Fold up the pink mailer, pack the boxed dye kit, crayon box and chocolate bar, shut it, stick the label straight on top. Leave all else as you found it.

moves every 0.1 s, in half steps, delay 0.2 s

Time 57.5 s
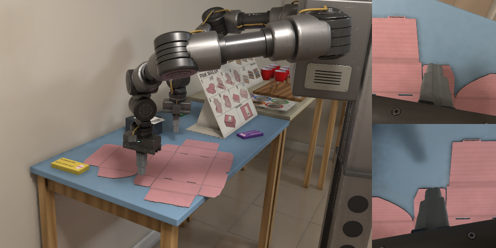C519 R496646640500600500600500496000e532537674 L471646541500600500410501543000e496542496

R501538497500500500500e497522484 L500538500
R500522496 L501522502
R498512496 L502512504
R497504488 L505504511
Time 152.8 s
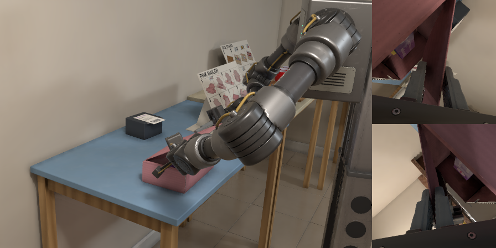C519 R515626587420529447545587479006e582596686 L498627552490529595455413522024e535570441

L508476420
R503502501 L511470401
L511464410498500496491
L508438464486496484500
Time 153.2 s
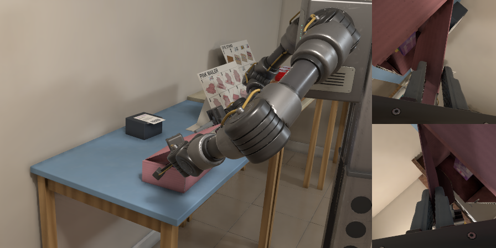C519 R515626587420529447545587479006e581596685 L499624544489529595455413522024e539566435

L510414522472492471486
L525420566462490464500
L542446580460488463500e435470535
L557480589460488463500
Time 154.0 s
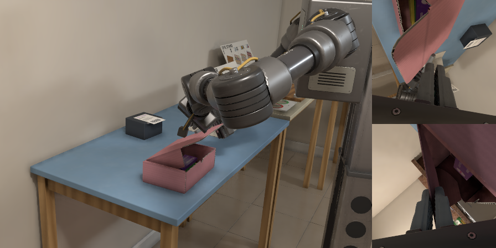C519 R515626587420529448545587479006e581596686 L513606553497566575424449541003e525551440

L570514589464488468500
L551520552478492479500
L530526513
L519534489
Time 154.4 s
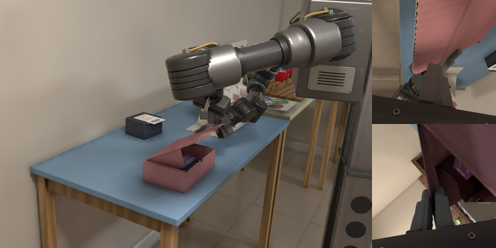C519 R515626587420529447545587479006e581596686 L528609574510582556412481543000e503547476

L518540486
R499498498498500501490 L511546491
L505548498
L497548503
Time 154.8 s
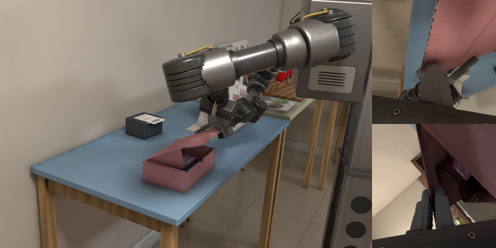C519 R515627587420530447545587480006e581596686 L533615574512584554411485542000e503553480

L491546504
L485544505
L479542507
L474538511497500499500
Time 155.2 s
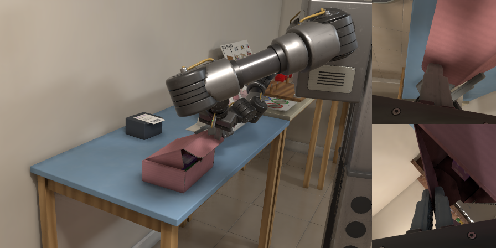C519 R515627588420530448545587480006e581596686 L533624575512584554411485542000e506560479

L473532512
L480520509
hold
hold
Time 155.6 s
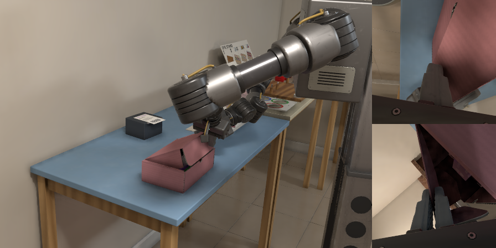C519 R515627588420529448545587480005e581596685 L528631577512584553411486543000e507564480

hold
R504502498499500503500 L489508509500504500500
R505506498501500506500 L481516517500506500500
R507508497502498510500 L485514515
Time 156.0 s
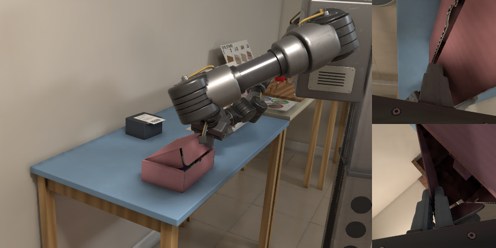C519 R515626588420529448545587479005e581596685 L527632578512584553411486543000e507564481

R508510494505498511500 L495508509501502502500
R511514491506496513500 L502504504
R513518490506496515500 L504500500503500501500
L507480490e496484486
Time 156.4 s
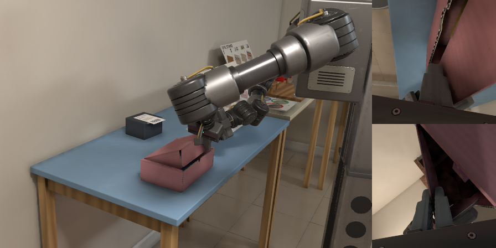C519 R515628588418526450540590482005e583598684 L525635579514585551412487546000e507565483

R509510496502498504500 L505456482
L494440481
L480434485
L464452492
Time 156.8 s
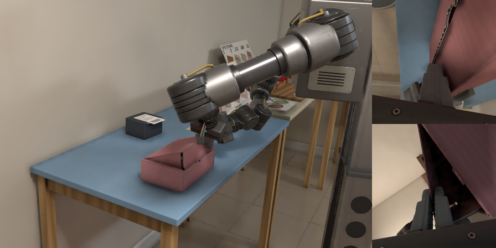C519 R516629587416522450534593484005e585600682 L527632577514584552412486546000e506563481

L447474499
L446502502
R501504502500498500519 L456520504
L475518502
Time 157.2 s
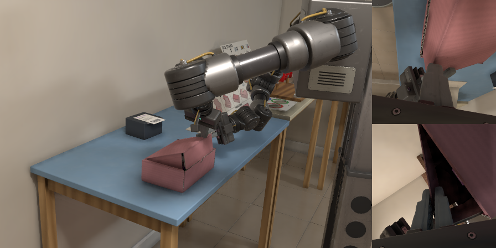C519 R517630587416521449533593484005e585601682 L520622575514584552412486546000e504555478

R500504500500500500500
hold
hold
R500500500
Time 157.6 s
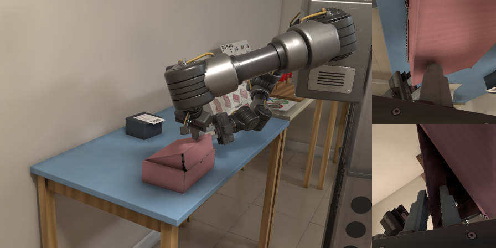C519 R517630587417522449533593485024e585600682 L514625576514584552412486546000e504556479

R505498502
R524494516
R548488529
R560486537e540488537
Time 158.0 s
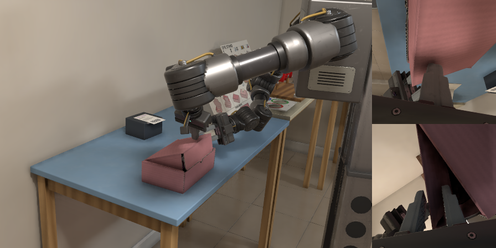C519 R517630587417522449533593485024e586601682 L514625575514584552412486546000e504556478

R552486543500504500500 L503504501
R500492564505520498500 L507522497
R447498589512538497500 L513540494
R423500604514550496500 L514552492
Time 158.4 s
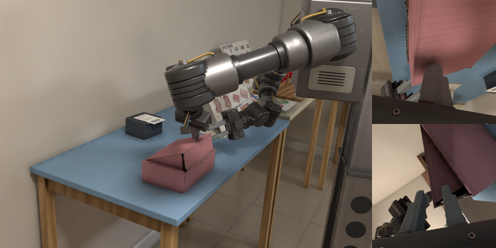C519 R528627594416522450533593484024e594598689 L514625575514584552412486546000e504556478

R420502607514552496500e491518475 L511550495
R422502606515552495500 L505540496
R420498607515552495500e495530454 L501522497
R426500605514552496500e516544438 L487480490492500501500
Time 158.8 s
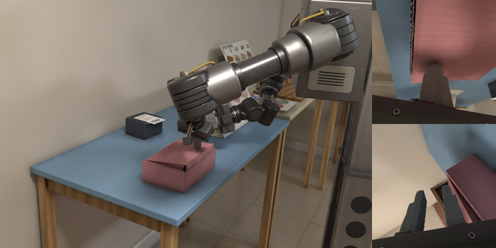C519 R515627615406527480531594483024e595600687 L516634574514584552412486546000e507562478

R429500608514552496500e521554419 L467444480485498505500
R430500609515554495500e507554401 L440442467473498508500e463416530
R436502603515550494500e485540402 L416462454460498509500e462412547
R461502565509532496500e482522434 L404472446454496509500e467416560
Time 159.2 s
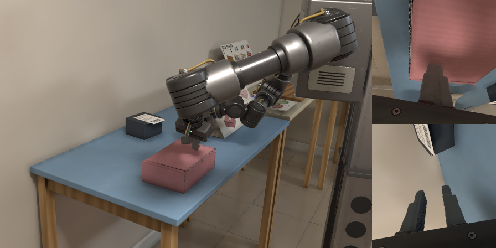C519 R498627637406530519527595482024e597608676 L513631572512587548412487546000e505558478

R486502524 L404474446455496511500e473422567
R500500504500504500500 L406470445455498511500e476410574
L415470450457498510500e483402582
L442478467471498508500e494432557
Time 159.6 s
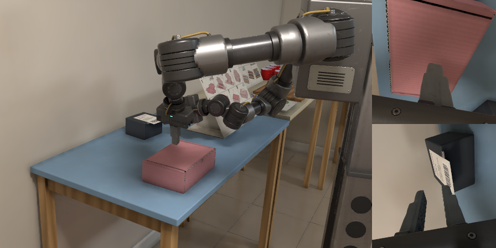C519 R489627651414530542525595483024e594613663 L495625561505598520412495547000e498541489

hold
hold
hold
hold
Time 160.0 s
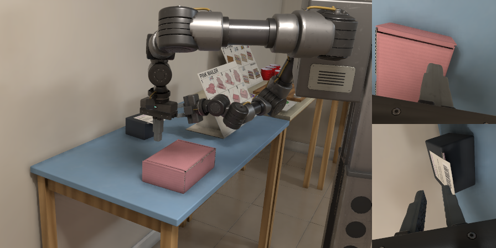C519 R490627652415531542525595482024e594613662 L483621555500600500411500546000e496528500

hold
R499500503
R499500503 L500498500
hold
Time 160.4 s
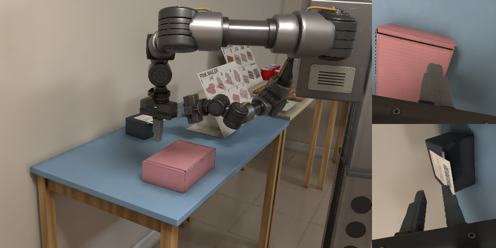C519 R490627651415530542525595482024e594613662 L483621554500600500411500547000e496528500

hold
hold
R484532509507494510500 L501500502
R467564519511486519496
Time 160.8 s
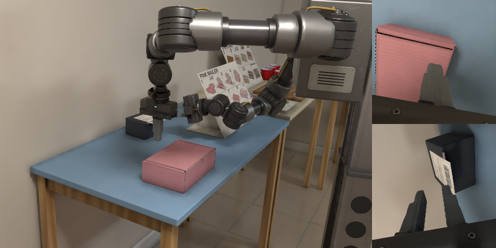C519 R489627652415530542525595482024e594613663 L483620554500600500411500547000e496527500

R458560523505476515500
R459536520497470508492
R469518514495476504500
R482510508496484502484
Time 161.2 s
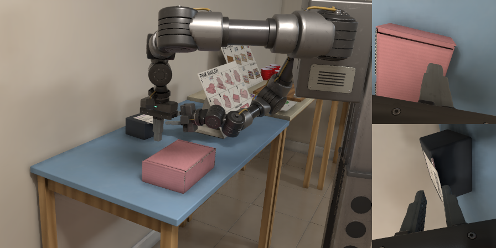C519 R483636655409520536517598488021e595612667 L483620554500600500411500546000e496527500

R490502502
hold
hold
hold
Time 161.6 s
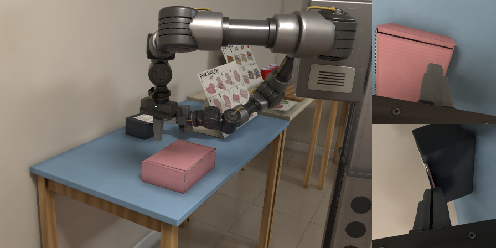C519 R479638657404518524515598488000e594608674 L483620554500600500411500546000e496527500

R505508496
R513504490
R527500482
R542490466
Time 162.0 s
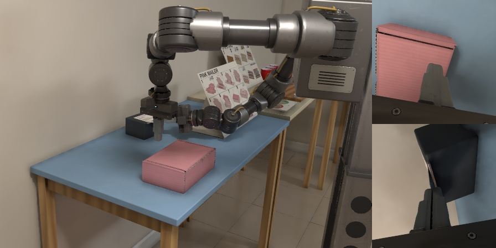C519 R479638657404518524515598489000e595608674 L483620554500600500411500547000e496528500

R554466448
R555444432
R556436423
R554438419e515524454
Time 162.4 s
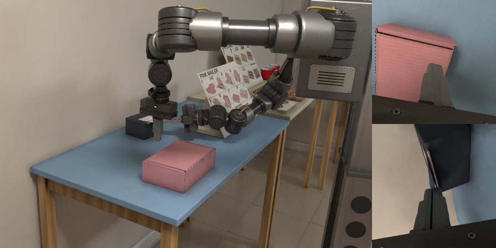C519 R486634650405519523517598488000e599610674 L483620554500600500411500546000e496528500

R553450411500498500500
R548464400501496502500e525536413
R542478392502496504500e535536395
R536488388502494505500e534528393
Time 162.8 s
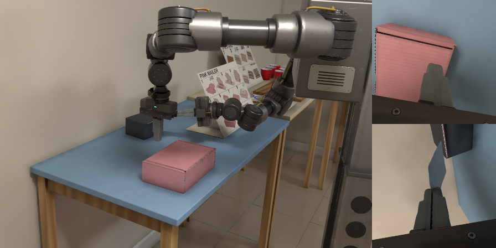C519 R498622633404520522517598488000e603615664 L483620555500600500411500547000e496528500

R533494387504494505500e542522392
R533496387503494503500e539514395 L501502502
R535494386502492504500e528506409 L509502516e500492515
R535494386502492504500e519500419 L517504530500498500500e498486531
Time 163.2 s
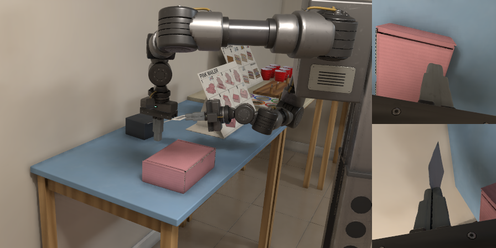C519 R506619610403517518515598491000e611621642 L483620554500600500411500546000e496528500

R534494389502492504500e521498419 L521504537e501492537
R530500395502492504500e535492415 L521504539
R515528419504494509500e527494442 L521504537
R500552450506496515500 L518504531
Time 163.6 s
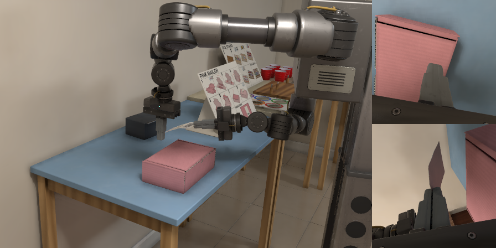C519 R513618586402514514514599493000e616622623 L485621560500600500411500546000e496526506

R495544478 L511504521
R496516495502498504500
R498502501
hold
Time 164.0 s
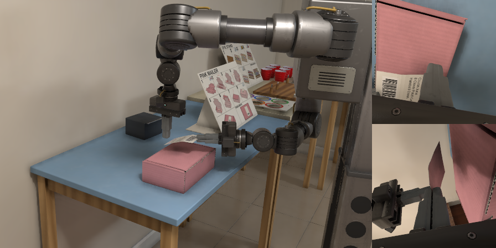C519 R515625573401507511506600497000e619621615 L489622566500600500411500546000e496527512

hold
L500500500
hold
L500502500
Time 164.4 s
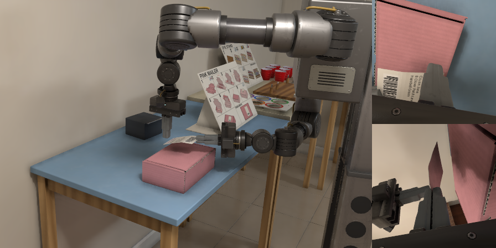C519 R514625573401506511506600497000e619621615 L489622566500600500411500546000e496527512

hold
hold
hold
R504514498499500498500 L514514527
